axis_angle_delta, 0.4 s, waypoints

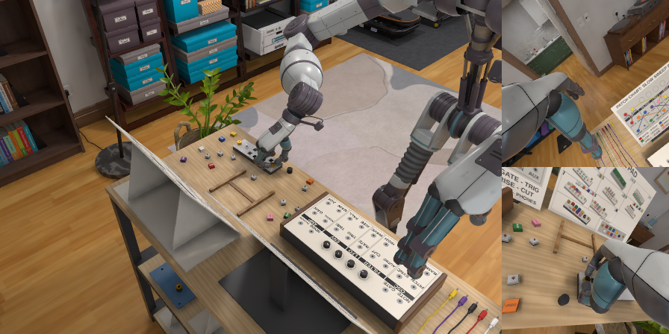R 593 -199 22, -1 -2 -100, 99 -17 0, 4, tips 24 40 133, 27 75 136, 9 55 79. L 771 488 483, 0 0 -100, -100 0 0, 119, tips 22 14 152, 30 -130 154, 6 -130 154. Base. Camera 1186 668 936, -38 -65 -66, -86 52 -1

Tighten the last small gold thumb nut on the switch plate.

right position: 0.3 0.0 0.1; rotation: 0.03 0.01 1.00 42.3; gripper: 0.6; thumb: 0.0 -0.1 0.0; index: 0.0 0.1 0.0; middle: 0.0 -0.1 0.6
left position: 0.0 0.0 0.0; rotation: 0.57 0.78 0.25 0.1
base: 0.0 0.1 0.0
